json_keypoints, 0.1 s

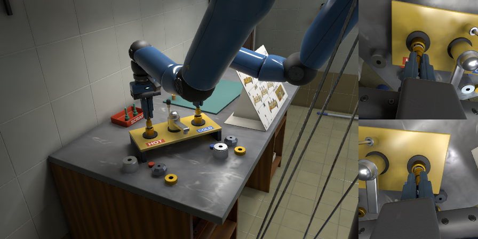R 553 -56 145, 14 0 -99, 0 -100 0, 7. L 606 135 143, 0 0 -100, -30 -95 0, 7. Base. Camera -223 631 601, 71 -54 -45, -63 -78 -5
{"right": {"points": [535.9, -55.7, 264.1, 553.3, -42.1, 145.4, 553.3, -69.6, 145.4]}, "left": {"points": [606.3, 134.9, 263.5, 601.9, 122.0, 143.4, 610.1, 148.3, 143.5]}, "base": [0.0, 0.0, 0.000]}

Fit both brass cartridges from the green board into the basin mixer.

{"right": {"points": [535.9, -55.8, 254.7, 553.5, -45.8, 136.0, 553.5, -65.9, 136.0]}, "left": {"points": [606.3, 134.9, 254.1, 603.2, 125.6, 134.1, 609.2, 144.7, 134.1]}, "base": [0.0, 0.1, 0.000]}
